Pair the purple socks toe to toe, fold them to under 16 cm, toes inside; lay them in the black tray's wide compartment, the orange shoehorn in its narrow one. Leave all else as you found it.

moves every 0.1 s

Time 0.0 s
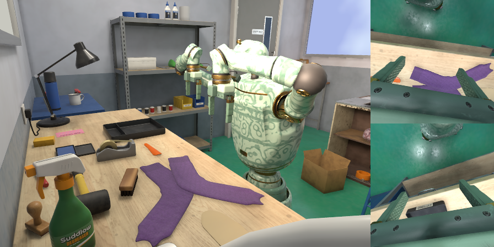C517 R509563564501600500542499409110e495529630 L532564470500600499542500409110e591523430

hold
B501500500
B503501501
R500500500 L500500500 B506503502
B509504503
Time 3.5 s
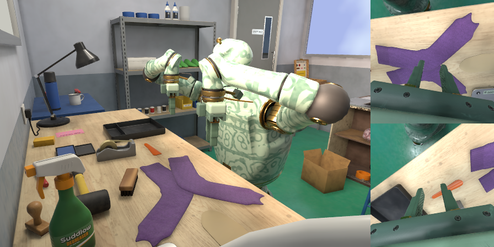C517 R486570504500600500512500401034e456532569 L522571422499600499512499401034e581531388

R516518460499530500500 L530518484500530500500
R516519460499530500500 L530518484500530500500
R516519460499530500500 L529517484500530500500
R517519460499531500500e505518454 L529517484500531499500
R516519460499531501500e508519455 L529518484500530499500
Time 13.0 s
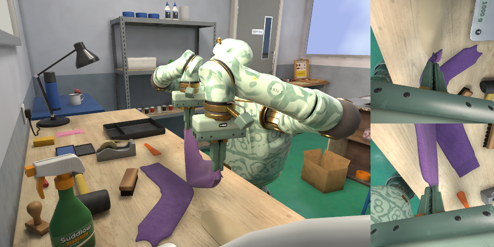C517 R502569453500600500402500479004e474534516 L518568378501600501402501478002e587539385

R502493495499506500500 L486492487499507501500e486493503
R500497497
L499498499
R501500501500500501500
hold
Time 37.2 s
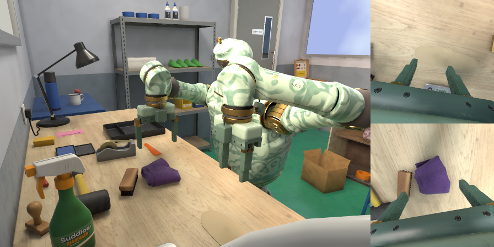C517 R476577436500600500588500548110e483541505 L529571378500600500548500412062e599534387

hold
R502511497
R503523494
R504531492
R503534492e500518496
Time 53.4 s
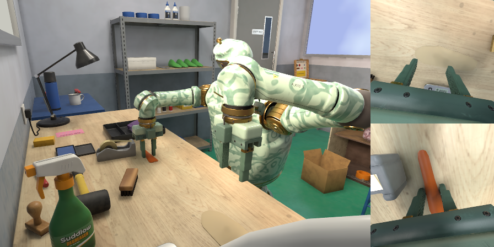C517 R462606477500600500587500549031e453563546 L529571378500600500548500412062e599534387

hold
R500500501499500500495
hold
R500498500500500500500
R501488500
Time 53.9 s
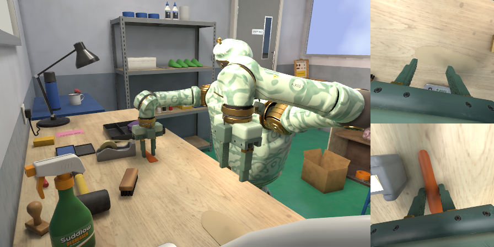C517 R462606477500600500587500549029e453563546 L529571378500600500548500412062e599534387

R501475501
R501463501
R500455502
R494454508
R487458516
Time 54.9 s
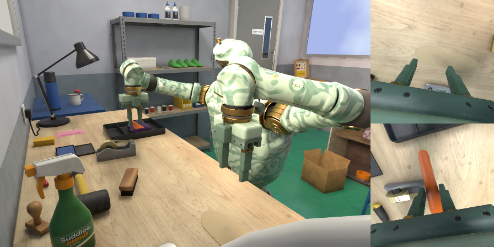C517 R445579497500600499587500549029e453544565 L529571378500600500548500412062e599534387

R466499541
R466499541
R465501540
R466504540
R467508539
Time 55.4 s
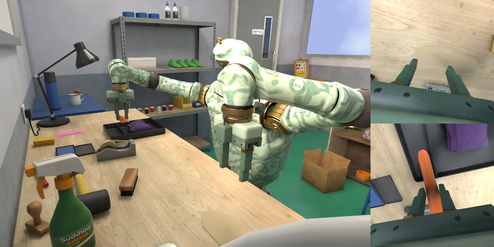C517 R426580519501600500587500549029e455543582 L529571378500600500548500412062e599534387

R469513537
R472516533
R478515526
R485511518
R492506510
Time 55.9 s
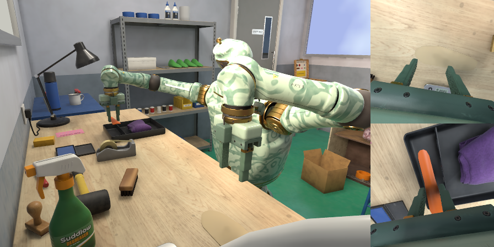C517 R412588536500600500587500549029e456547590 L529571378500600500548500412062e599534387

hold
hold
hold
hold
R501509500
R501519499
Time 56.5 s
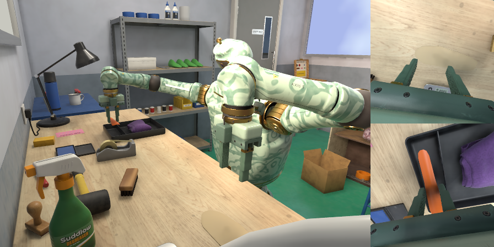C517 R412590536500600500587500549029e456548590 L529571378500600500548500412062e599534387

R500523499
R500523499499499500500
R501521499
R501518500
R501515500
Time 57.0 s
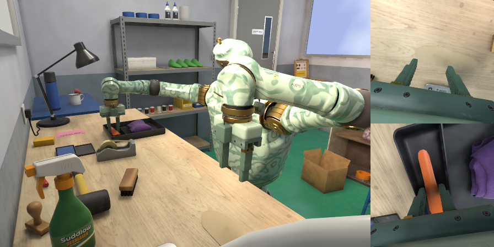C517 R412602536500600500587500550029e456555592 L529571378500600500548500412062e599534387

R501510500
R501505500
hold
hold
hold
R500499501500500500510
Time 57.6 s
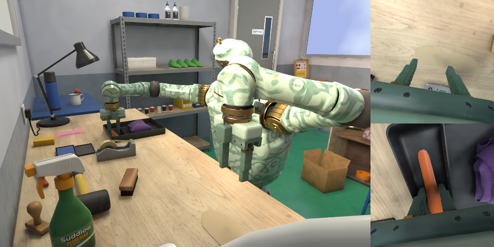C517 R412605536500600500587500550029e456556592 L529571378500600500548500412062e599534387

R500499501500500500506
hold
hold
R501494500
R501485500
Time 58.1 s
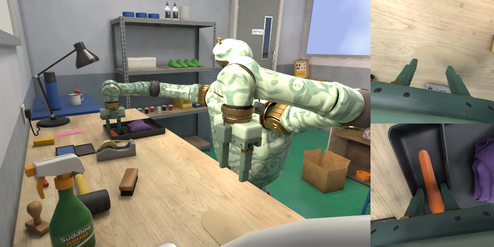C517 R412603536500600500587500550035e456556592 L529571378500600500548500412062e599534387

R501474500
R502465501
R505459503
R511456507501500500500
R515456509
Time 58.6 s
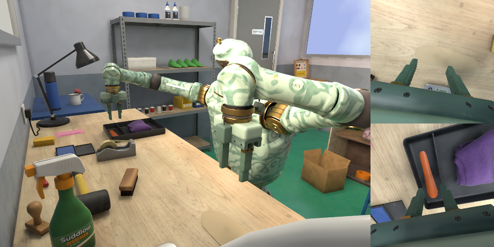C517 R415582538500600500587500550035e457546592 L529571378500600500548500412062e599534387

R517461510
R517468510
R514475509
R509483505
R504493502
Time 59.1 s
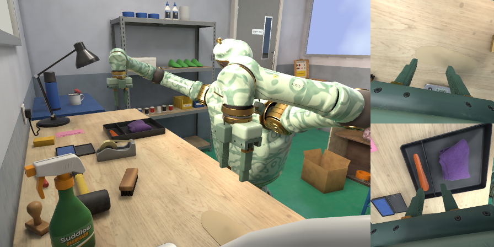C517 R422568541500600500587500550035e461538596 L529571378500600500548500412062e599534387

hold
hold
hold
hold
hold
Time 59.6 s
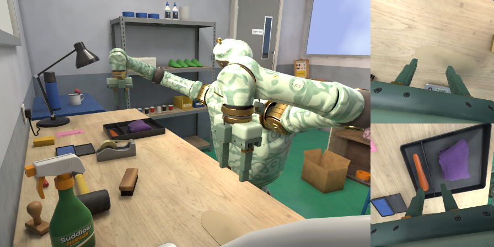C517 R422569541500600500587500550035e461538596 L529571378500600500548500412062e599534387

hold
hold
hold
hold
hold
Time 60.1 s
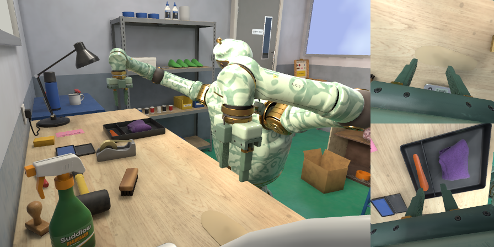C517 R422569541500600500587500550035e461538596 L529571378500600500548500412062e599534387

done
